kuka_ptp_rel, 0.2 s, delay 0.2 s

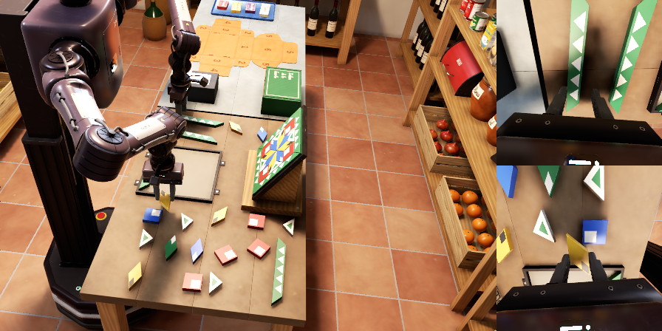R joints 90 64 -119 133 -69 -19 66, 296 -231 61, 0 -1 -100, -100 1 0, 33. L joints 91 60 -123 131 -64 -21 -35, 294 221 44, 0 0 -100, -20 -98 0, 43. Torso joints 756. Base. Camera 475 -1185 1073, 5 74 -67, 100 0 7

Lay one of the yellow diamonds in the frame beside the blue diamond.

R: PTP_REL {A1 -1.89, A2 -12.89, A3 2.91, A4 -2.71, A5 -1.99, A6 0.86, A7 0.28}
R: GRIP(27.1)
